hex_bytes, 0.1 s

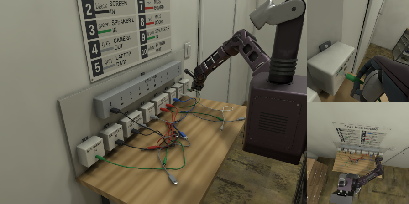R 207 504 1306, -41 89 21, 53 4 85, 0, tips 14 29 90, 16 46 91, 6 37 53, -8 34 48, -18 34 44. Base. Camera 1422, -2 40 92, 100 5 0

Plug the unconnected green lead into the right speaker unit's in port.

8137FC7FC7EB829853FFF800800800800800800800800800800800800800800800800800800
